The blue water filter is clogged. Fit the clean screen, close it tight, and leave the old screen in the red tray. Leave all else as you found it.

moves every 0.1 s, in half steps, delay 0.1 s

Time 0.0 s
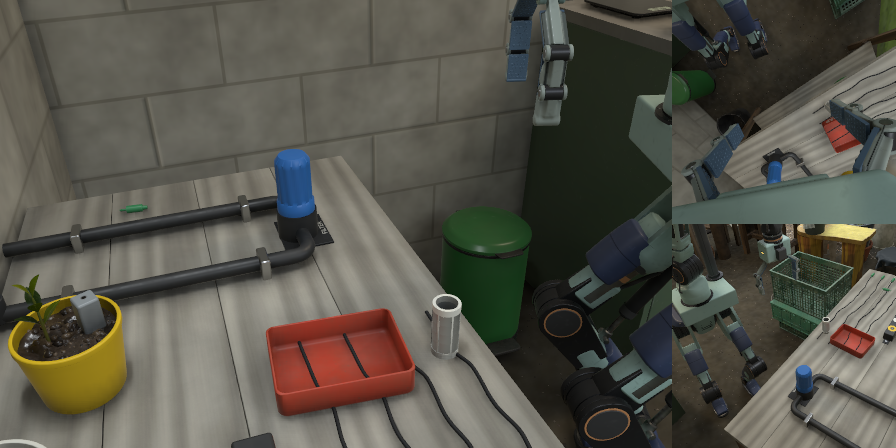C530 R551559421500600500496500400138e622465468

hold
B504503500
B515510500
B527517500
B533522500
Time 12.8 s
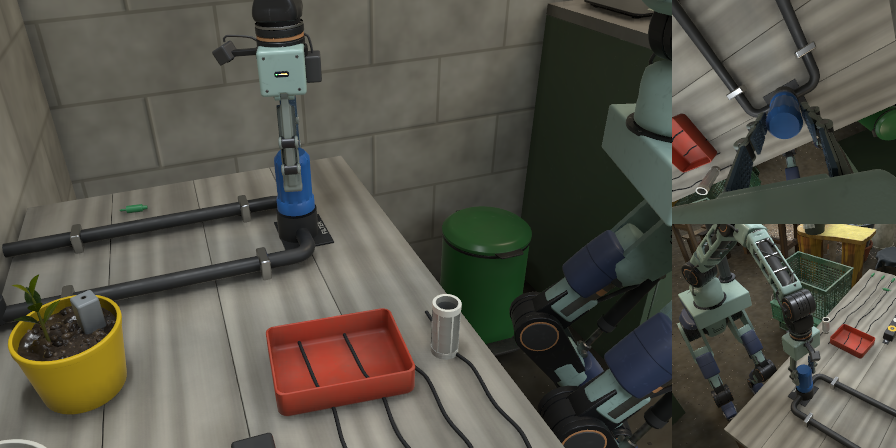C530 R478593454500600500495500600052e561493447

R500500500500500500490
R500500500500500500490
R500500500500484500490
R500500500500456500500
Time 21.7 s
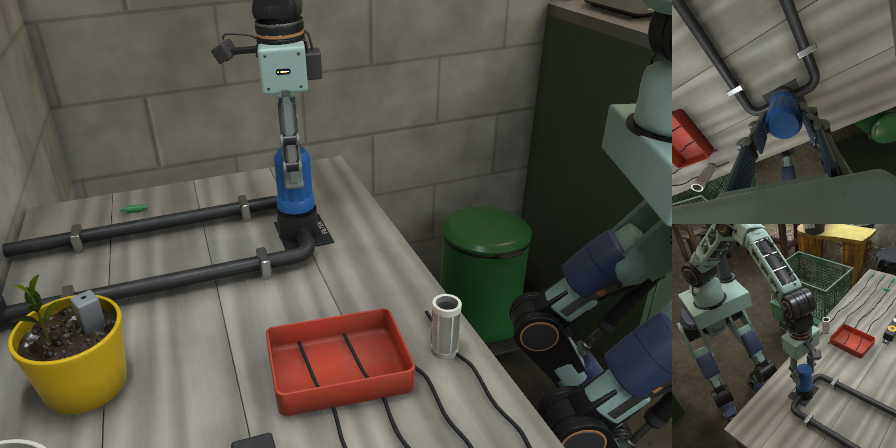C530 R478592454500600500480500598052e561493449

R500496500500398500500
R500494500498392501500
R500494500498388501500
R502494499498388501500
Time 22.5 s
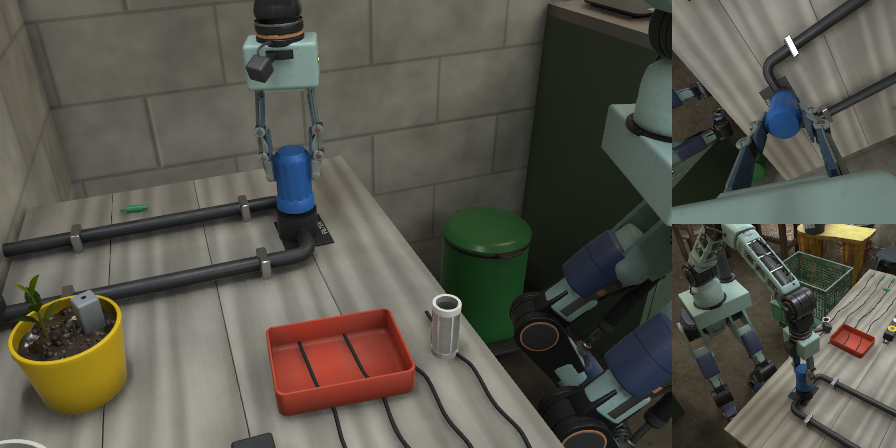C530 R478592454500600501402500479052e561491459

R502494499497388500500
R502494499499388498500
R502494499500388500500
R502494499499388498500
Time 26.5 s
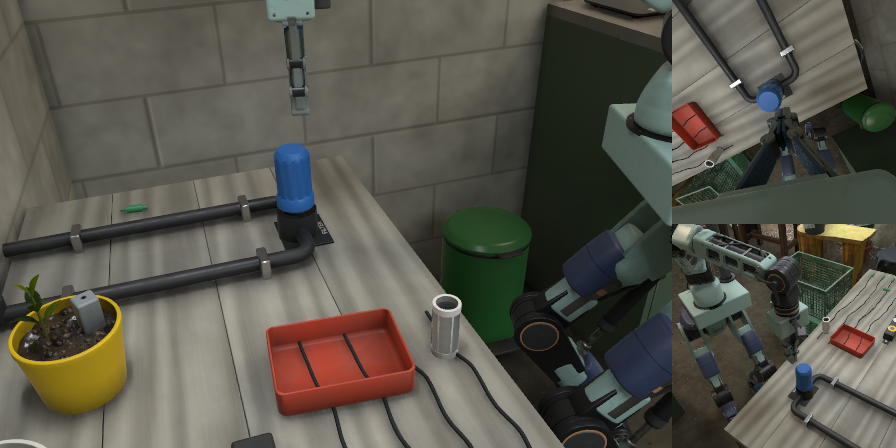C530 R482571461500600500499500600000e563491491

R482518468500558500540
R486520473500554500540
R492518484500534500540
R496516493501512502540
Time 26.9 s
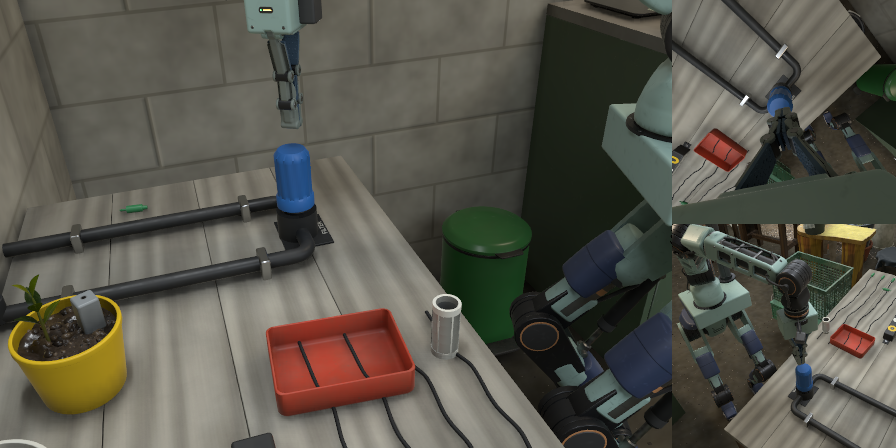C530 R479575455501600500537500593000e560493486

R499508498501502502540
R500504500500500500540
R500500500500500500540
R500500500500500500536
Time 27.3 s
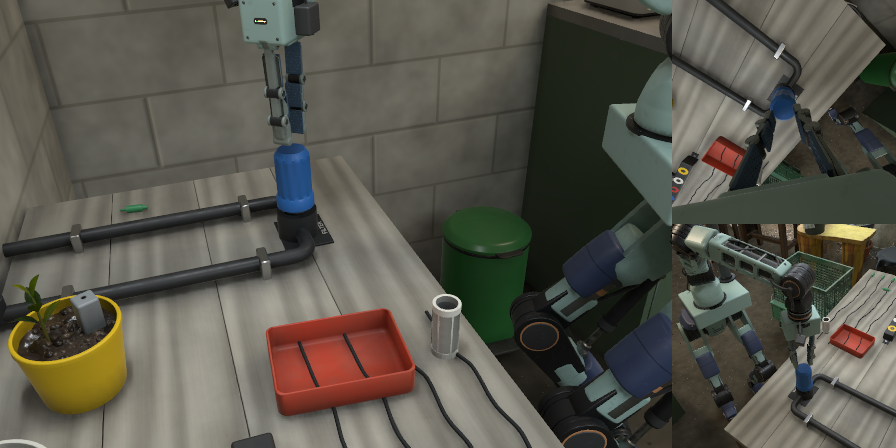C530 R478577454500600500540500592048e559493485

hold
R500500500
hold
hold
R500518500
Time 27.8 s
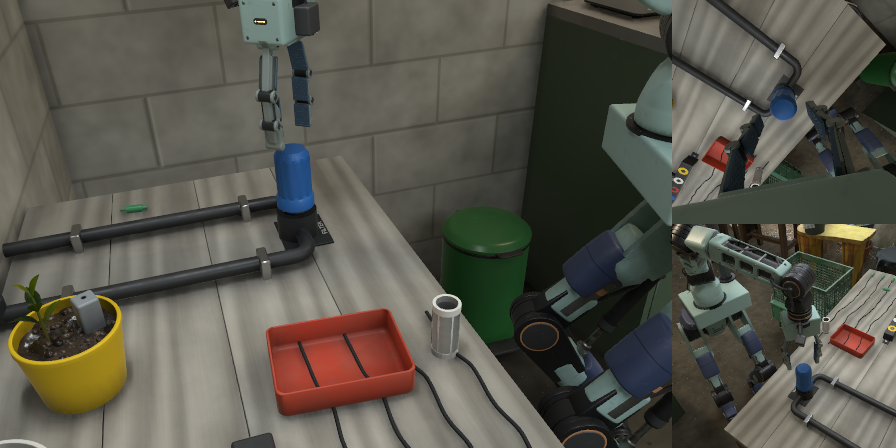C530 R478577454500600500540499592076e559493485

R500536500
R498548501
R498550501
R500548500
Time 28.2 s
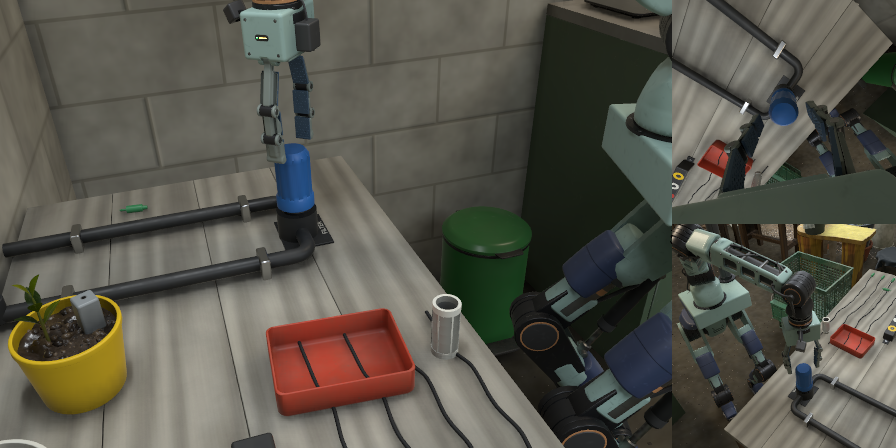C530 R478584454500600501540499592076e557496486

R500538500
R500528500
R500520500
hold
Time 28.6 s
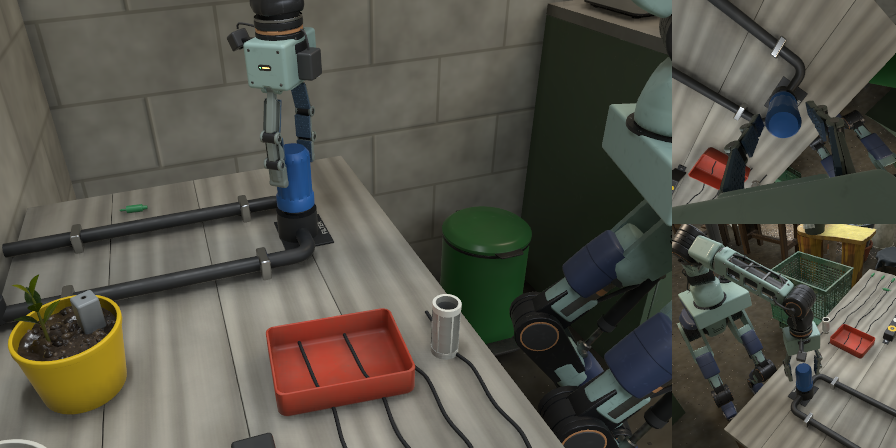C530 R478592454500600501540499592076e556498487

hold
hold
R500500500
R500500500498500501460
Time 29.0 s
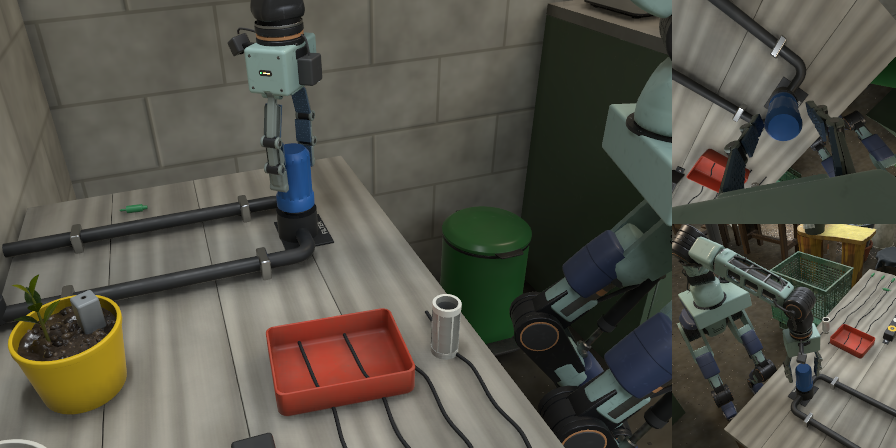C530 R478593454500600500540499592076e556498487

R500500500500500500460
R500500500500500500460
R500502500500500500460
R501500502500500500460
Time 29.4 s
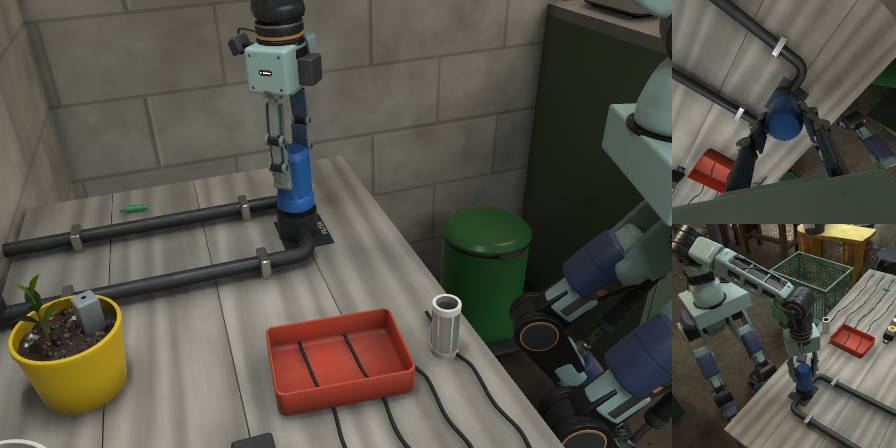C530 R478593454500600500540500592052e556498487

R501500502500500500490
R501500502500496500490
R501500502500482500490
R501498502500466500500
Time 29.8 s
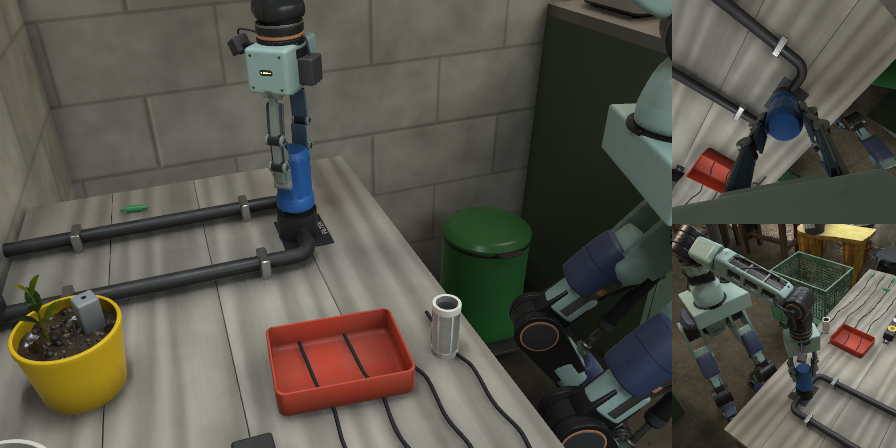C530 R478593454500600500535500594052e556498487

R501498502500452500500
R501496502500444500500
R500496500500448500500
R501496502500454500500
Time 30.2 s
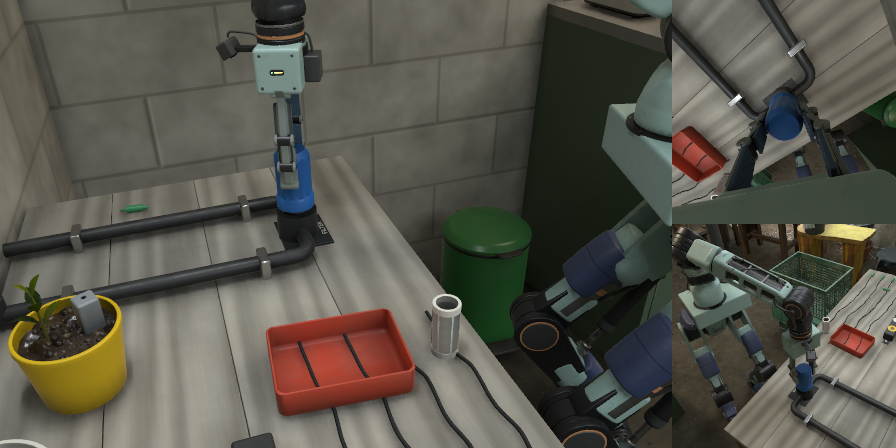C530 R478592454500600500502500600053e556499489

R500496500500470500500
hold
hold
R500496500500488500500
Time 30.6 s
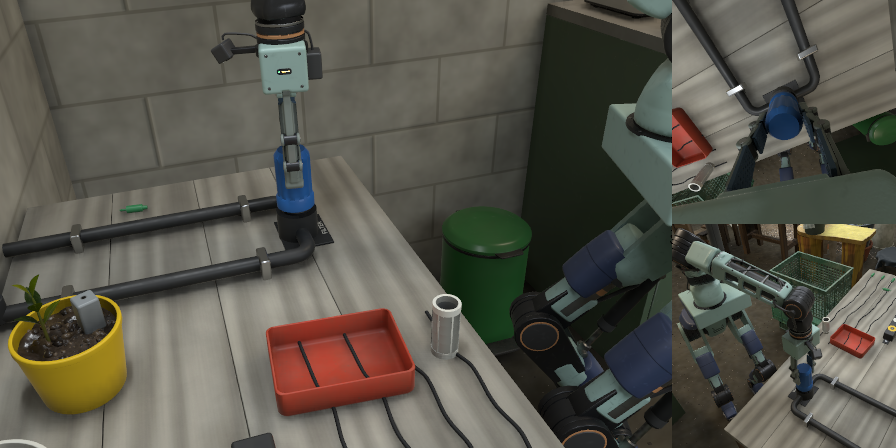C530 R478592454500600500489500599052e556499490

R500496500500478500500
R500496500500474500500
R500496500500476500500
R501500502500486500500
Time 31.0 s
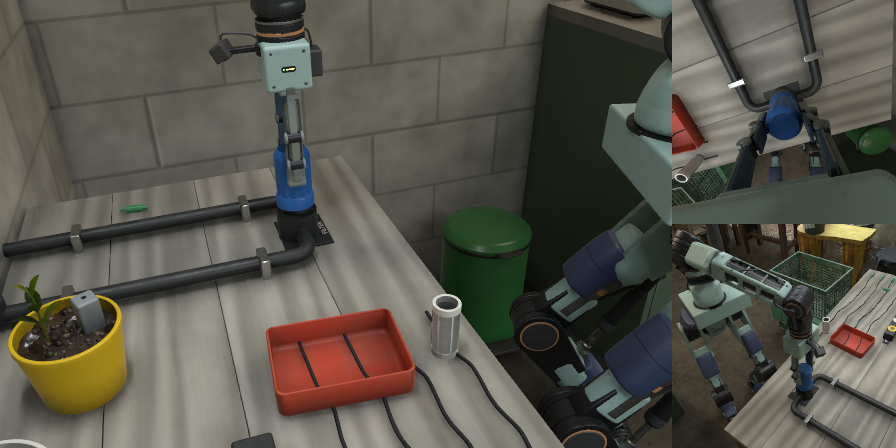C530 R478592454500600500473500596052e555500491

hold
hold
hold
R500480500500504500500
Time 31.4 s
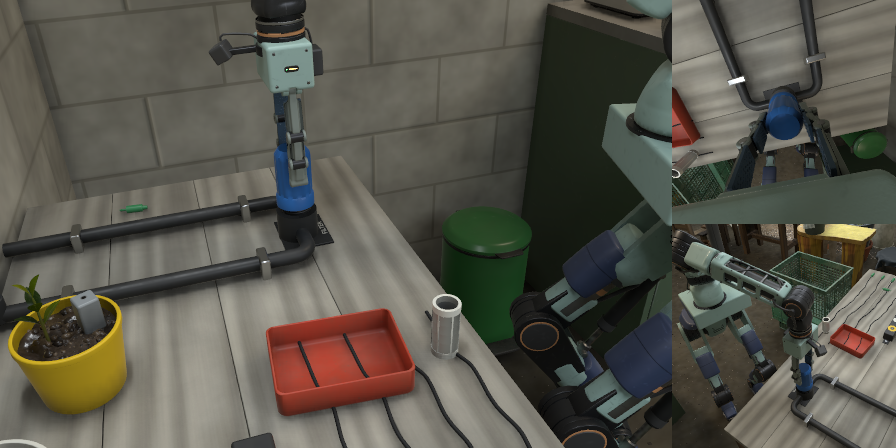C530 R478592454500600500471500596052e556500491

R500458500500508500500
R500430500500512500500
R500416500502514499500
R504418505502514499500e516480495
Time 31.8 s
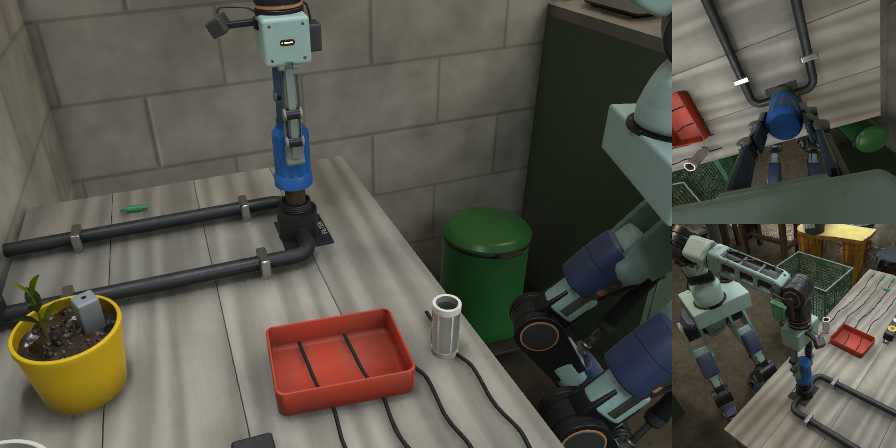C530 R478578455500600500479500598052e558496489

R511438517500514500500
R521476542500514500500
R533514563499514498500
R540538574499514498500
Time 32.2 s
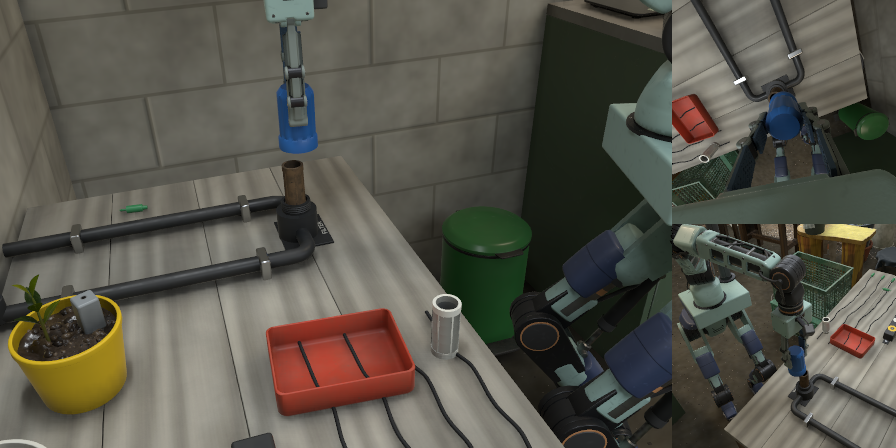C530 R483572462500600500489500599052e564491494

R542548577500514500500
R539556569500514500500
R533564563502514499500
R521568542502512499500
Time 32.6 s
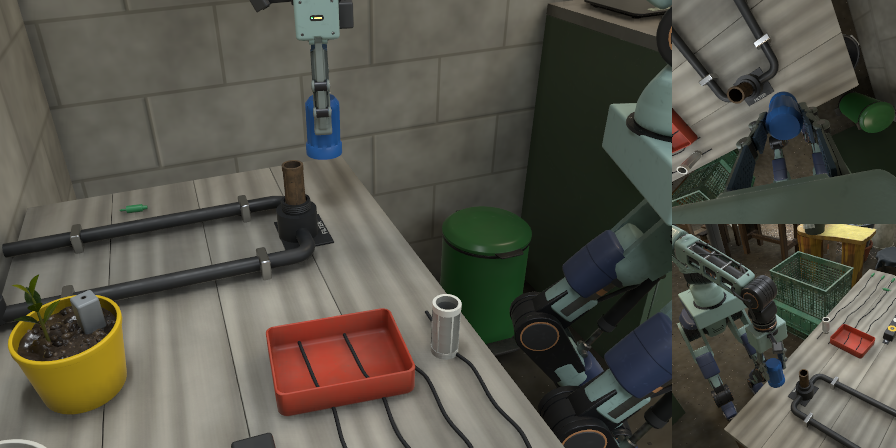C530 R491584478500600500500500600052e572488502

R510568518500510500500
R503562503
R500550500
R500534500
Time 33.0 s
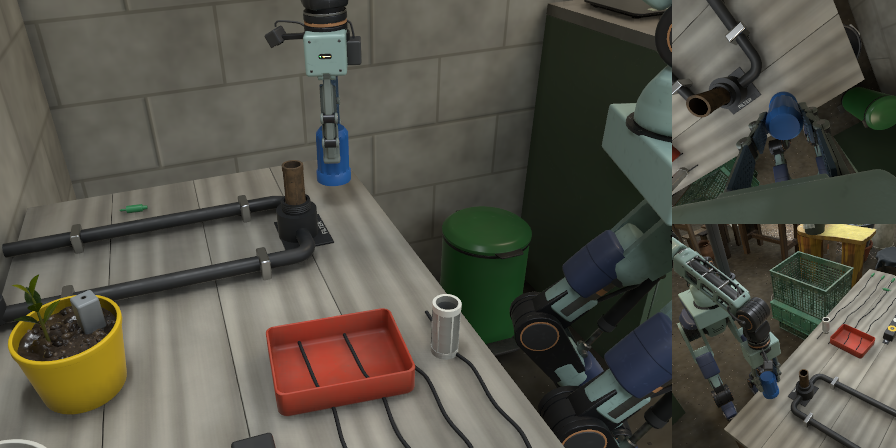C530 R492597480500600500504500600052e569491504

R500524500
R500512500
hold
hold
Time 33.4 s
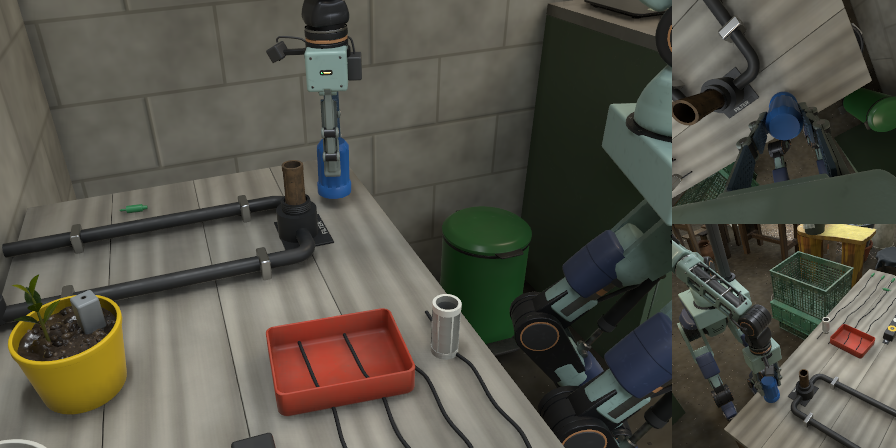C530 R492601480500600500504500600052e568492504

R500514500
R500530500
R500530500
R500518500
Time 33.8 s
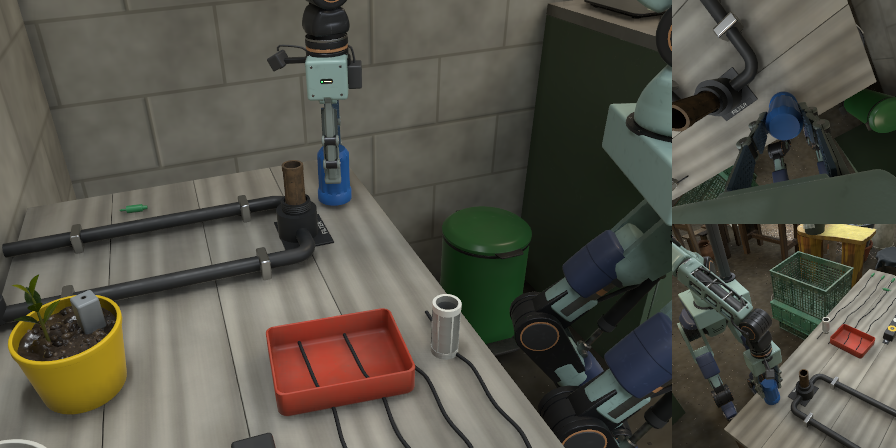C530 R492605480500600500504500600052e566494505

R502508499
hold
hold
R500500500500500500500
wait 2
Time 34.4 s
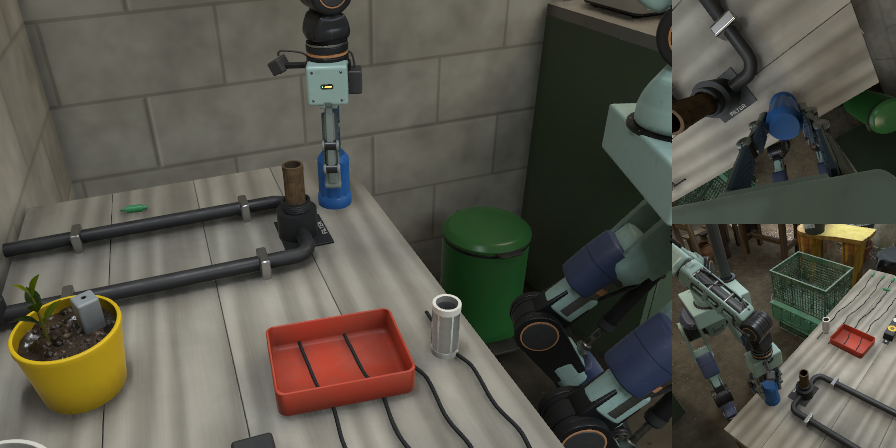C530 R492606480500600501504500600052e566494504

hold
R500500500500500500514
hold
hold
hold
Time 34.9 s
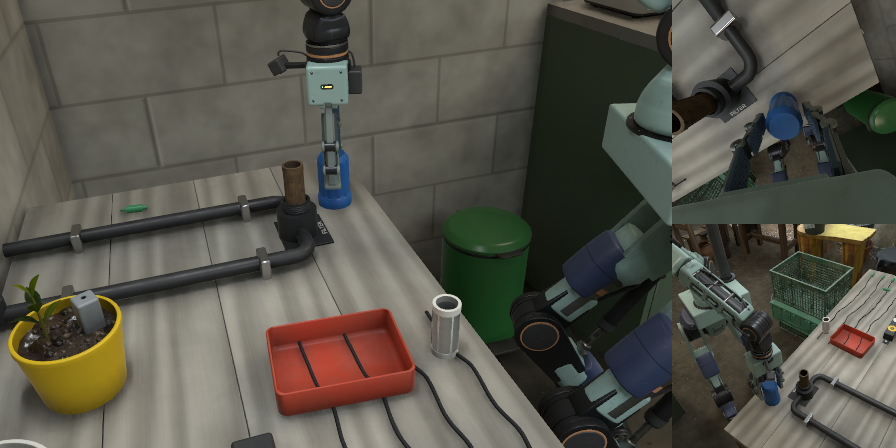C530 R492606480500600500504500600066e566494504

R500492500
R500474500499498498500
R500448500499496498500
R502422499500494500500
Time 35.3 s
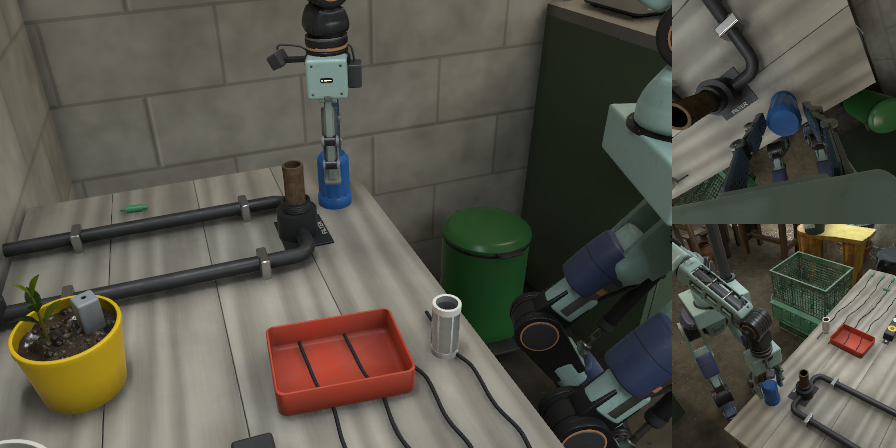C530 R492602480500600500503500600066e567494504

R497412490500492500500
R483422470500490500500
R470442447500490500500
R460460426500492500500
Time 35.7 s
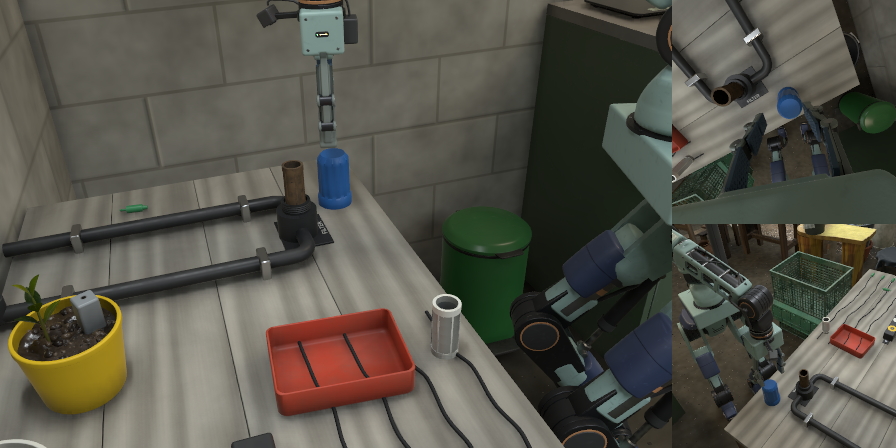C530 R489584474500600500496500600066e570489500

R456476417500492500500
R453492417500492500500
R460510429500492500500
R476534455500494500500
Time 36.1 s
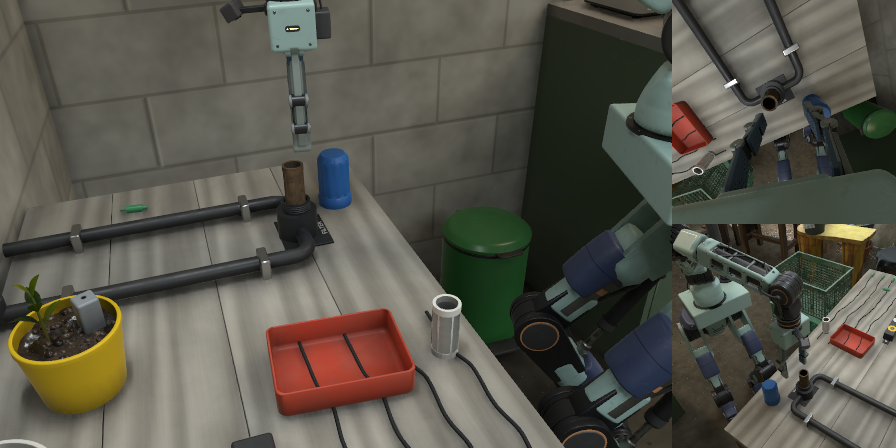C530 R480581457500600500490500600066e559495491

R488550479500496500500
R495554494
R499546498
R501534502
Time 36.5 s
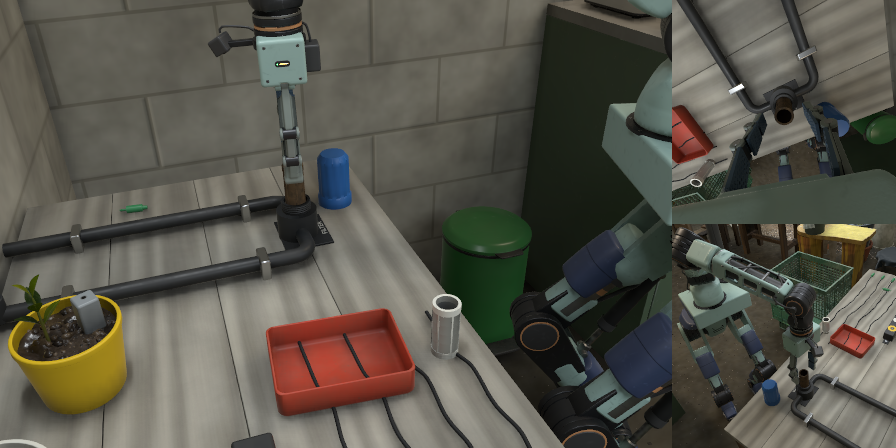C530 R478592454501600500488500599066e555500489

R501520502
hold
R500502500
hold
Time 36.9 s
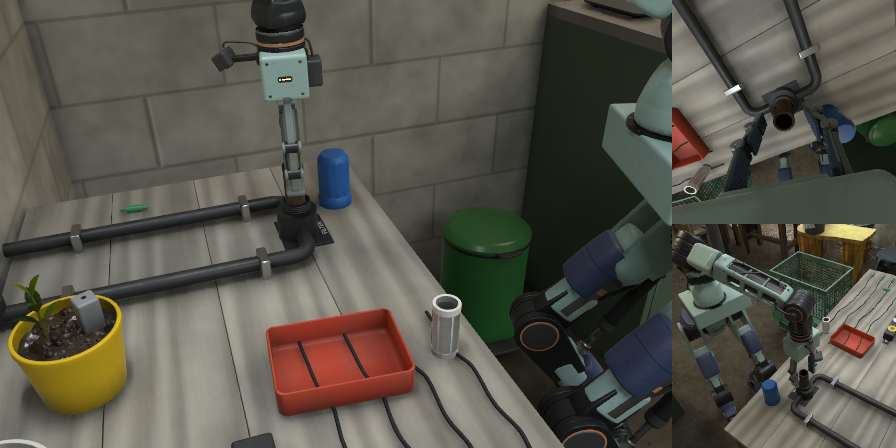C530 R478595454500600500488500599066e555500490

hold
R500500500500500500460
R500500500500500500460
R500500500500500500460
R500500500500500500460
R500500500500500500460
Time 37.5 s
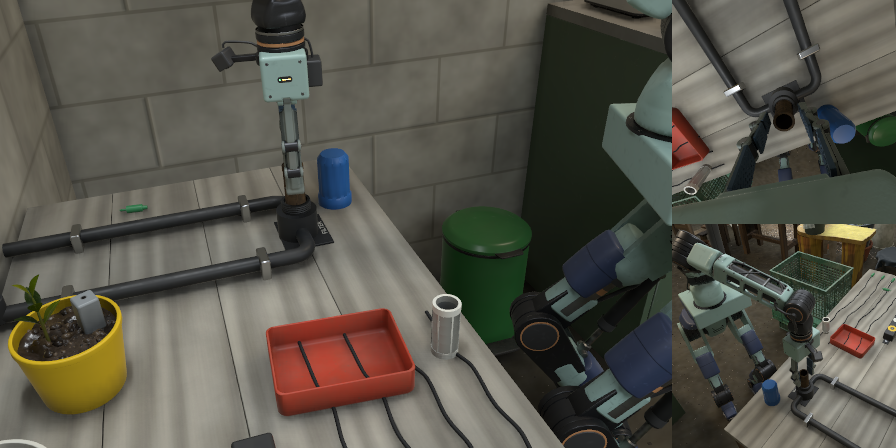C530 R478595454500600500488500599044e555500490

R500500500500500500469
hold
hold
R500496500
R500484500
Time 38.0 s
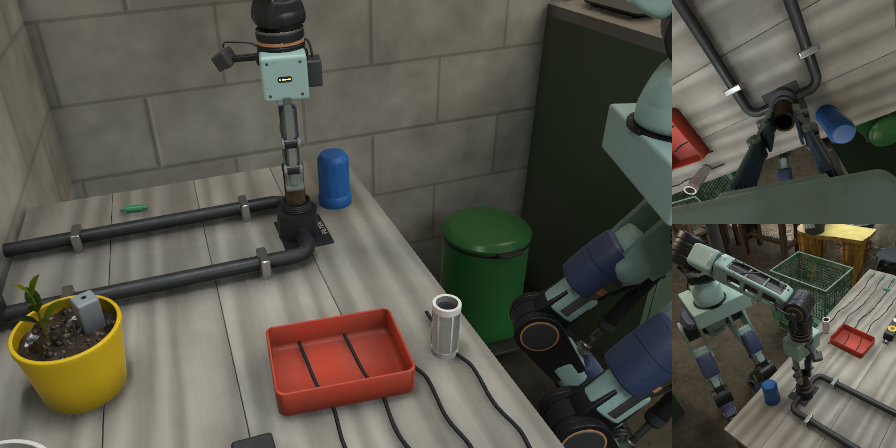C530 R478595454500600500488500599029e555500490

R500468500
R502450499
R504440486
R510448458
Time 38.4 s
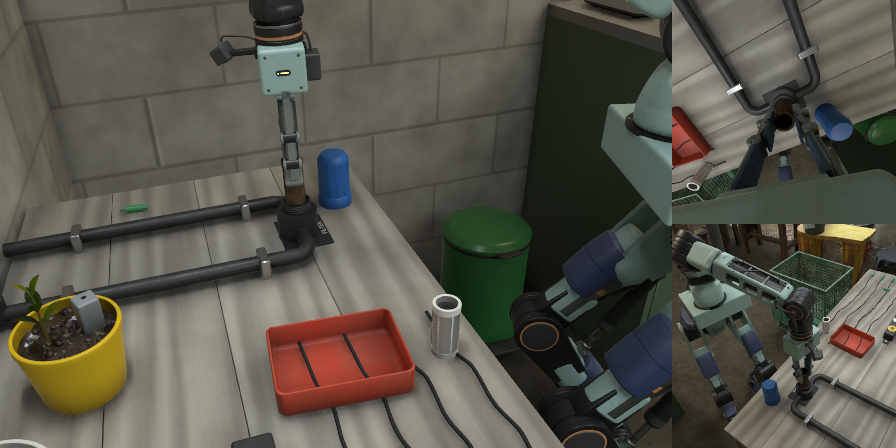C530 R478589454500600500488500599029e557497489

R515478433
R519496412
R521506403
R521512400
